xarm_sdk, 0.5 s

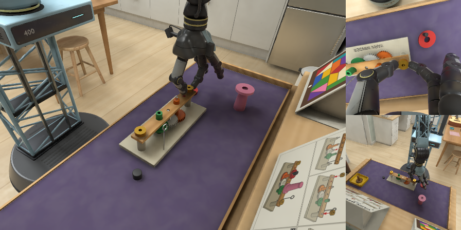R 705 70 901, 0 0 -100, 30 95 0, 23, tips 0 -24 175, 30 109 170, 0 22 177, -30 115 165. Camera 934 -464 1277, -35 67 -65, 87 49 4
arm.set_servo_cartesian([705.2, 69.8, 900.8, 179.9, 0.2, 162.7])
arm.set_gripper_position(128)
arm.move_thumb(0.0, -24.1, 174.8)
arm.move_index(30.3, 108.7, 169.8)
arm.move_middle(0.0, 22.0, 176.9)
arm.move_ring(-30.3, 114.8, 164.6)

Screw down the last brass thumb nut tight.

arm.set_servo_cartesian([705.4, 69.6, 901.7, 179.8, 0.1, 104.1])
arm.set_gripper_position(45)
arm.move_thumb(0.0, -14.3, 171.9)
arm.move_index(30.3, 101.5, 173.5)
arm.move_middle(0.0, 7.1, 171.9)
arm.move_ring(-30.3, 99.5, 174.4)
